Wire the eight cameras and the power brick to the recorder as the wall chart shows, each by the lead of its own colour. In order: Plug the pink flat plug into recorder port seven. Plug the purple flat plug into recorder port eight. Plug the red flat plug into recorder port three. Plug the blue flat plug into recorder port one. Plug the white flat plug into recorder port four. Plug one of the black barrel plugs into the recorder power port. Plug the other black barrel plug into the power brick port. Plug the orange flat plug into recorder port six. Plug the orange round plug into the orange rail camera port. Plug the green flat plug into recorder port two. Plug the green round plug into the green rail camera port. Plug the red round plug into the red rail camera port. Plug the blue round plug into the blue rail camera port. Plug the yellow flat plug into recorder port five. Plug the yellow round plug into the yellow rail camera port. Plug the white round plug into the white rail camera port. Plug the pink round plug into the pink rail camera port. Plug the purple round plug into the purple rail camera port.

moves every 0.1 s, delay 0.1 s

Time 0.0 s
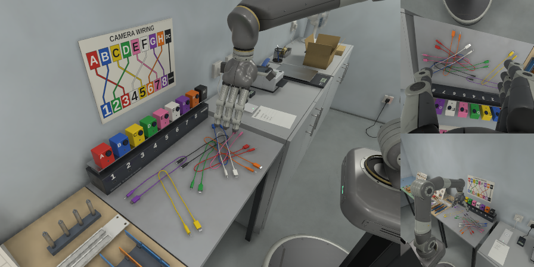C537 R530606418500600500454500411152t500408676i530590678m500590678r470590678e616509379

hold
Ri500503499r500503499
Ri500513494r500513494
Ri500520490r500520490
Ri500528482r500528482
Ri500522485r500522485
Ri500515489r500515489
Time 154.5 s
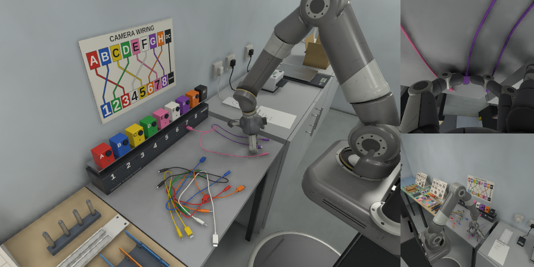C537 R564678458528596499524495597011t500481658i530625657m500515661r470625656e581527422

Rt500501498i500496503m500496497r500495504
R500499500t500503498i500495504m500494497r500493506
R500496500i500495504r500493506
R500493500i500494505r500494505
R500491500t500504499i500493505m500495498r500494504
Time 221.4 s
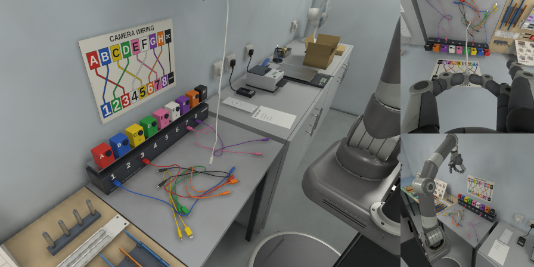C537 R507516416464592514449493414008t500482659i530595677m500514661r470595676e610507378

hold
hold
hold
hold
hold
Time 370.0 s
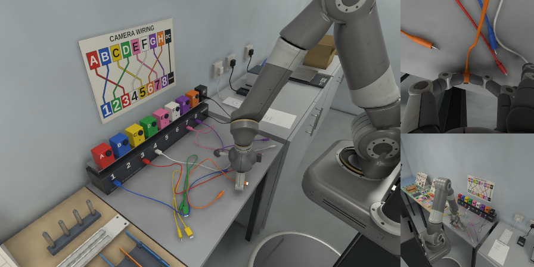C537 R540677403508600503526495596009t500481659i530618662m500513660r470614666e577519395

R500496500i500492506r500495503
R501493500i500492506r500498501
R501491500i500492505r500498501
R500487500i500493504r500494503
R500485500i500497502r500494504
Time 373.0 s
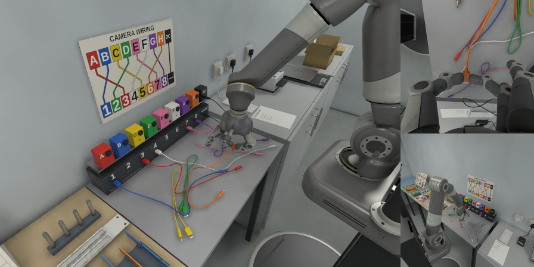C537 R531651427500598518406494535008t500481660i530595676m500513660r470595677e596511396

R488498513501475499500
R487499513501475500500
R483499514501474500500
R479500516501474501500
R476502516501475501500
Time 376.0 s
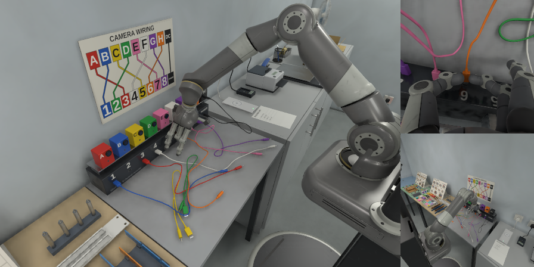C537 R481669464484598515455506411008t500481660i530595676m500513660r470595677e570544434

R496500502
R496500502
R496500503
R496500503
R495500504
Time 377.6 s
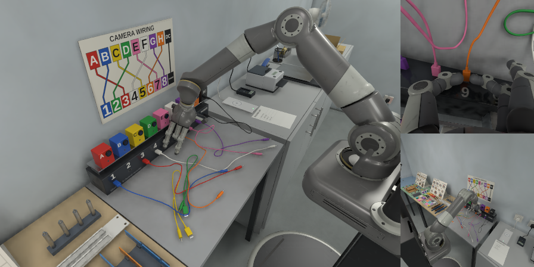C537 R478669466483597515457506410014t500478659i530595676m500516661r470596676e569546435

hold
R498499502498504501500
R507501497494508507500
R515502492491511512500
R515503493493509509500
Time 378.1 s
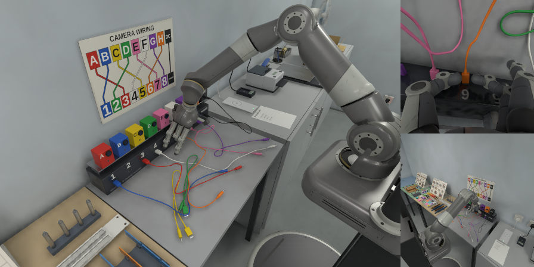C537 R481670464475596510450496413019t500476659i530595676m500519661r470595677e575543438

R508506496496504504500t500507499i500530481m500495500r500530480
R501508498t500508499
R500507500m500494500
R499502499t500505499m500494499
R498500498t500503500m500494500
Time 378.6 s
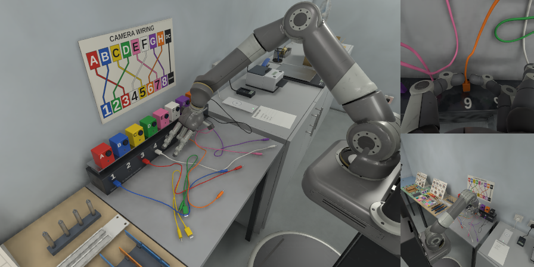C537 R483673463472596507448491415006t500483658i530624658m500513660r470624658e576543439

R496499498t500500499m500495500
R496498499t500498500m500495500
R495498500500499500500t500504498i500499501m500494497r500499501
R494499501500498500500t500511494i500494505m500485490r500496504
R493499502500498500500t500518489i500493506m500477482r500493506
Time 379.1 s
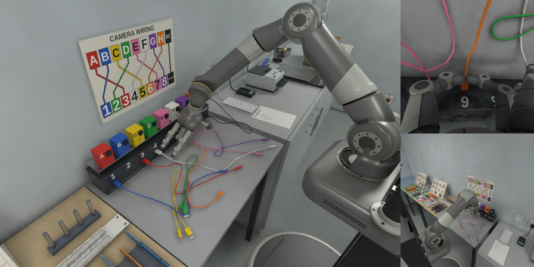C537 R481672462472596507448491415001t500484658i530623658m500508660r470624658e575544439

R491498503501498500500t500519489i500492506m500475481r500492507
R489498502501497501500i500492506r500492506
R488498502500497501500i500492506m500476483r500492506
R490499503500497500500i500492505r500492506
R490499502i500492505r500492505
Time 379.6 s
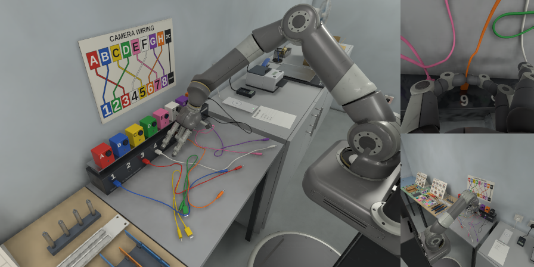C537 R480672463472596506450491414000t500485657i530611668m500507659r470612667e575545440

Ri500492505r500493505
Ri500492505r500496502
Ri500492505r500496502
Rt500517491i500493503r500500499
hold
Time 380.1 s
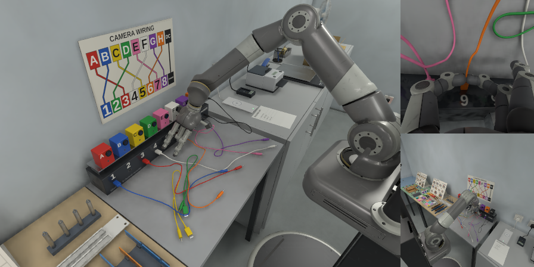C537 R480672463472596506450491414000t500485657i530599675m500507659r470600675e575545440

R489500502
R489502502i500497501
hold
R490501503
hold
hold
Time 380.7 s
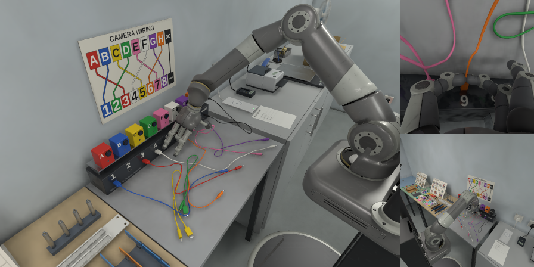C537 R480672463472596507450491414000t500485656i530595676m500507659r470601675e575545440

R493500502500499500500t500514492i500503499m500479485r500508495
R495500501500500500500t500506496i500513493m500492493r500515490
R497500500t500496501i500524486m500507500r500521485
R499500500500500500500t500492502i500521487m500513502r500518486
R500500500t500491502i500516489m500514502r500510492
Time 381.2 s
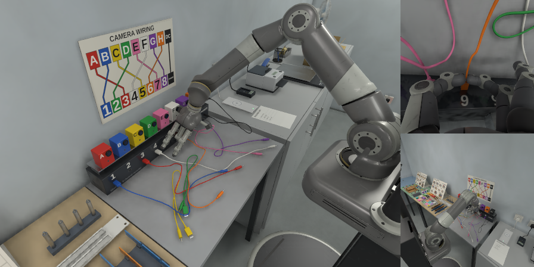C537 R480672463471596507449491415005t500483657i530615665m500512659r470618663e575544440

R500500500500500499500t500491502i500510492r500505496
R501499500m500504500r500505496
R501497500t500499500r500504496
R502491499m500499500
R503485498500501500500t500502500
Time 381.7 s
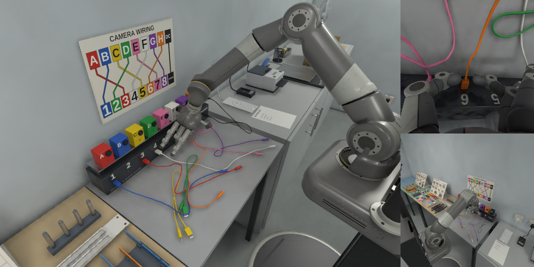C537 R481670463472596507449491415022t500476658i530624657m500521660r470624658e576543439

R505481496
R505482496500501500500t500501500
R503489498
hold
hold
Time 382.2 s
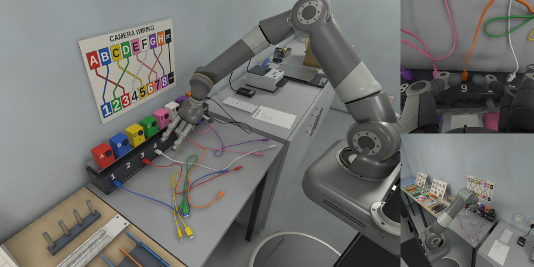C537 R483663461472596508447491415020t500477658i530624657m500521660r470625657e579538437

R501498497500501500500
R503494493500503500500
R506490486500505499500
R509485479500509499500
R513476470500516498500
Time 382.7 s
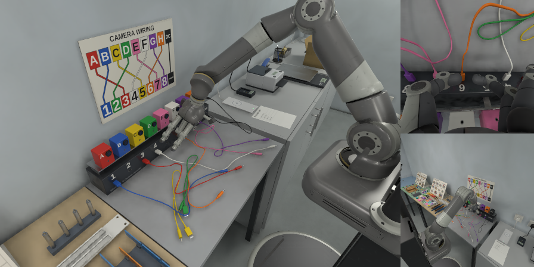C537 R485659455473596510440492420020t500477658i530624657m500521660r470625657e580533430

R517469461499523498500
R519467456499528497500
R519467455498532496500
R519471455498534497500
R520476454497535497500
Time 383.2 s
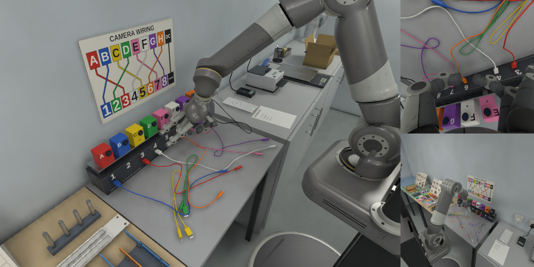C537 R495642432485597519407493464020t500477658i530624657m500521660r470625657e585517405

R521487452497535497500
R521499450497535497500
R522511450496534497500
R522518451496533498500
R522524451497531499500
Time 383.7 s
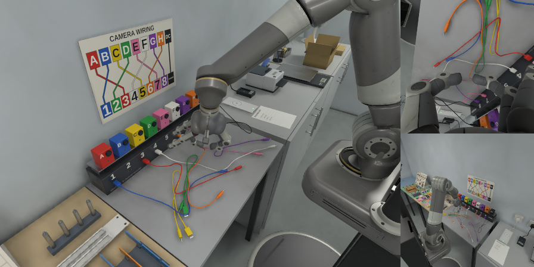C537 R508643405501598518405495530020t500477658i530624657m500521660r470625657e586514392

R521528453497528500500
R517537461497522500500e482508497
R512543472498515500500e475513501
R507540485499508500500
R503530494
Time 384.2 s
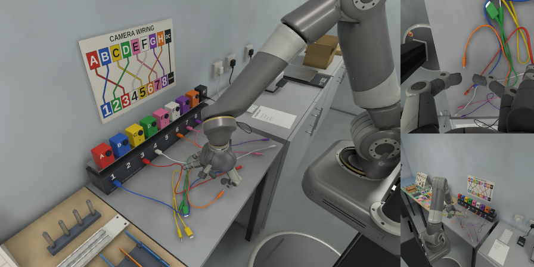C537 R516663387507599514422497562020t500477658i530624657m500521660r470625657e575520389

R501519499
R500511500
R500504500
hold
hold
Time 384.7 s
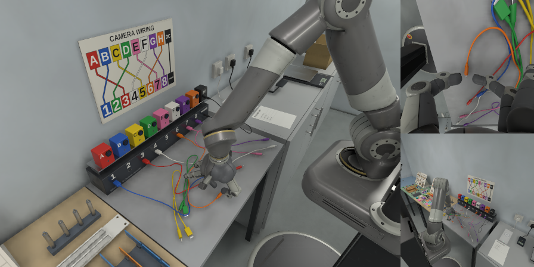C537 R517669386507599513422497562020t500477658i530624657m500521660r470625657e571522389

hold
hold
R500509500
R500517501
R500518500
R500514500
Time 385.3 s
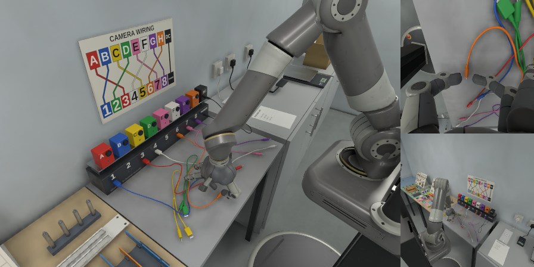C537 R516674386507599513422497562020t500477658i530624657m500521660r470625657e567525390

R500511500
R500510500
R500508500
R500505500
hold
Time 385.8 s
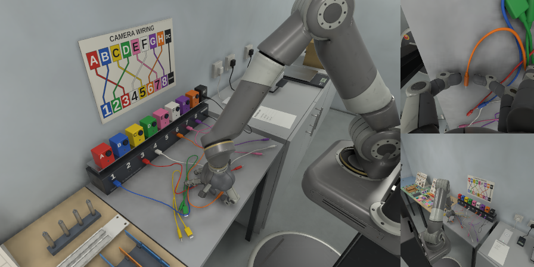C537 R516679386507599513422497562020t500477658i530625657m500521660r470625657e564527389

hold
hold
Rt500503500m500496500
Rt500504500m500495500
Rm500495500
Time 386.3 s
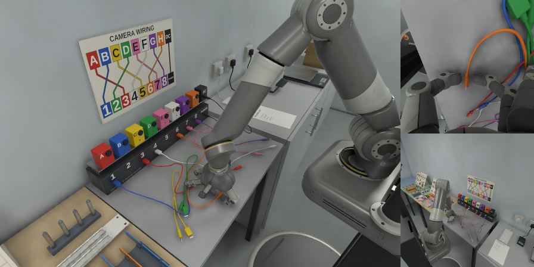C537 R516679386506599513422497562018t500478658i530625657m500519660r470625657e564527389

Rt500504500m500495500
Rt500503500m500495500
Rt500503500m500495500
Rt500503500m500495500
Rt500504500m500498500
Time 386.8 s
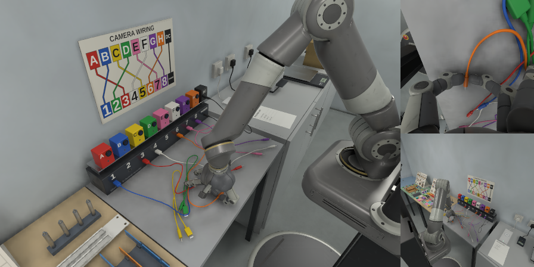C537 R516679386506599513422497562006t500483658i530625657m500512660r470625657e564527389

Rt500502499i500499501m500495497r500498502
Rt500503499i500497503m500494497r500495505
Ri500495504r500494505
R501497500t500502499i500495504r500493505
R501494500r500497503
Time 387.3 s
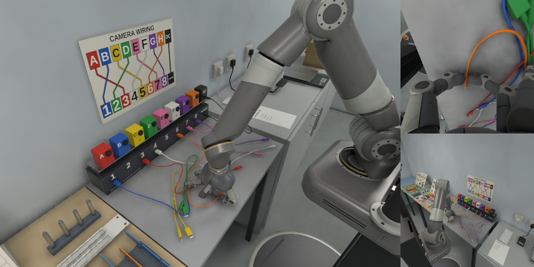C537 R516679386506599513422497562003t500484658i530623659m500511660r470620661e564527389

R500492500t500503498i500494505m500494497r500496503
R500490500t500504498i500493506r500495503
R500487500i500492506m500493497
R500485500i500496503m500492496r500495504
R500483500t500505497m500491495r500496503
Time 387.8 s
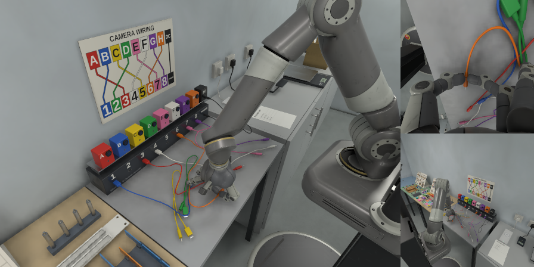C537 R516673386506599513422497562003t500484658i530613666m500510660r470612666e569524389

R500483500t500506497i500497502m500490495r500495504
R500486500i500494504m500491495r500493504
R500490500t500504498i500493505m500493497r500492505
R500494500i500493504m500493496r500492504
Ri500495503r500492504
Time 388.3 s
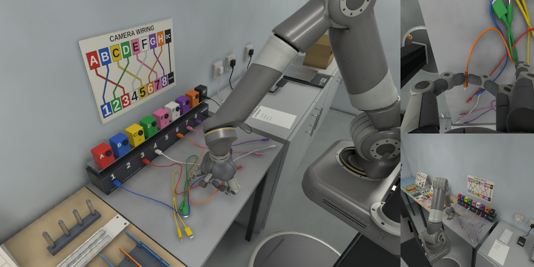C537 R517666386506599513422497562002t500484658i530608670m500510660r470604672e573521389

hold
Ri500496502r500495503
R501499501t500505497m500491495r500497501
R503495504499499500500t500508496m500488493r500499500
R505490508499498500500t500508495i500497501m500487492r500499500
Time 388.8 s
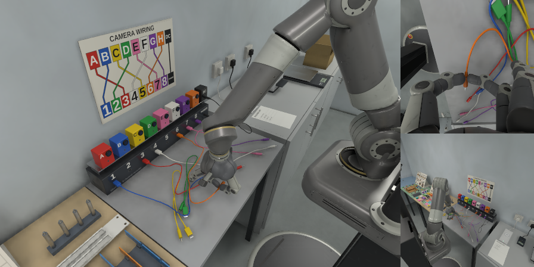C537 R517665386506599513422497562002t500484658i530601674m500510660r470596676e574520390

R509484513499497501500t500509495i500497501m500486492
R511480516499495501500i500496501r500499501
R513477521499494501500i500496502m500485491
R515476526499492501500t500511494m500482489
R516477530498487500500t500513493m500480487
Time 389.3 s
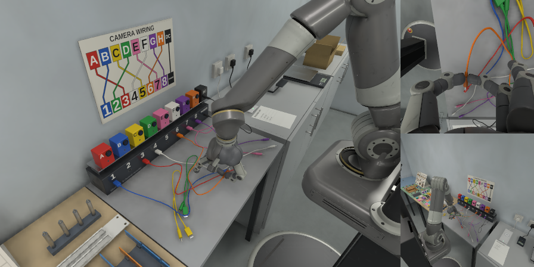C537 R522655396503599511416496555002t500484658i530596676m500510661r470595676e589513391

R517479534498482499500t500513492i500500499m500480486
R517482538499479499500t500514492i500502499m500478486r500502499
R518484540499478499500i500504498m500478485r500503498
R517484541498477498500t500515491m500477484r500504498
R515484543498476498500m500476483
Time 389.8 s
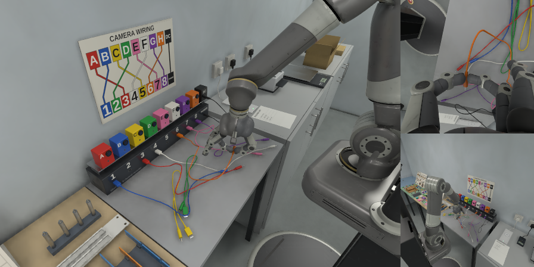C537 R532644416500600509402498520002t500485658i530597675m500510661r470597675e604509392

R510486544499476498500t500515490
R505490544500476497500t500516490m500475482
R500494544501477496500
R495496543501477496500t500516489i500499500m500474480r500498501
R494497542500476497500
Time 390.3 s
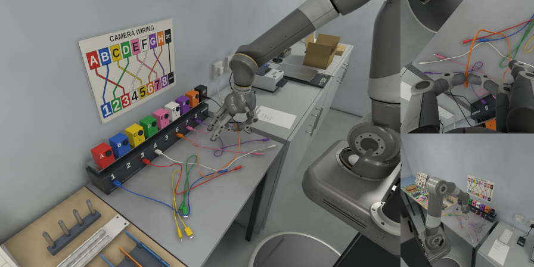C537 R535638440501600507403503475002t500485658i530598675m500510661r470599674e603510399

R493498542500476497500t500517488i500498501m500472479r500497501
R492498543501477497500
R490498542501477497500
R486500540502479497500i500498501r500499501
R481503539503482496500
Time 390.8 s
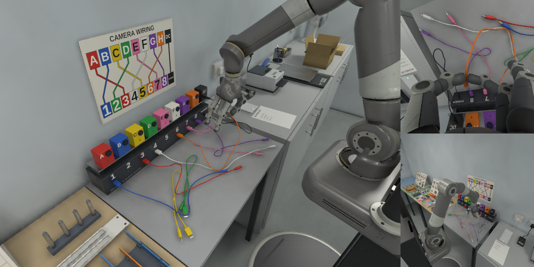C537 R530637464504600508425508435002t500485658i530596675m500510661r470596675e597517414

R476506534504485496500
R474507530504487497500
R475507527504488497500
R476507524504490497500
R476507520503494498500
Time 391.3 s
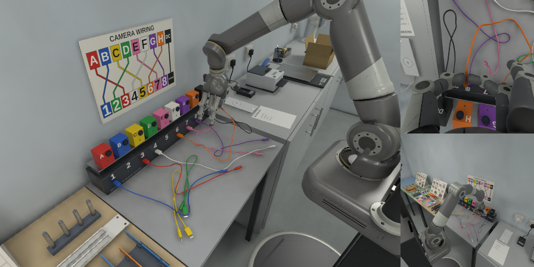C537 R517641482508599515446517418002t500485658i530595676m500510661r470595676e584527426

R478507516502497498500
R482506512
R487505509501500499500t500515491i500498501m500476483r500498501
R493502504t500512493i500497501m500479486r500497501
Rt500509495i500496502m500484490
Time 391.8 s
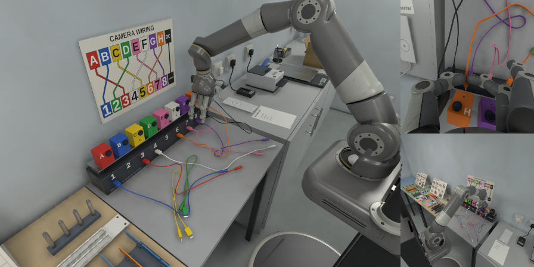C537 R507644489511598517450520416002t500485658i530595676m500510661r470595677e576535430

R500500500501499501500t500508495i500499501m500485490
Rr500501500
Ri500501499r500501499
R500499500
hold
